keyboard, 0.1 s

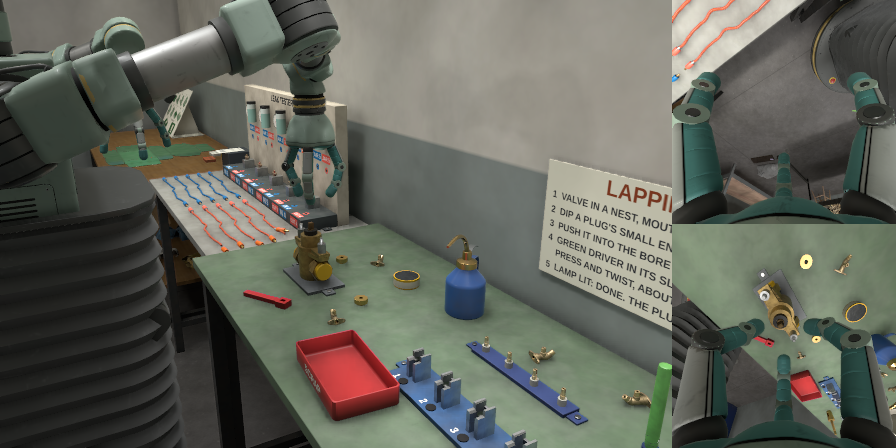R -51 291 1041, 0 100 0, 81 0 -58, 52, tips 0 -34 147, 29 17 147, -29 17 147. L -462 246 1294, 0 100 0, 43 0 -90, 142, tips 0 82 147, 71 -41 147, -71 -41 147. Base. Camera 468, -1 32 95, 100 3 0

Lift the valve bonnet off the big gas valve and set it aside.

R> f11 x1
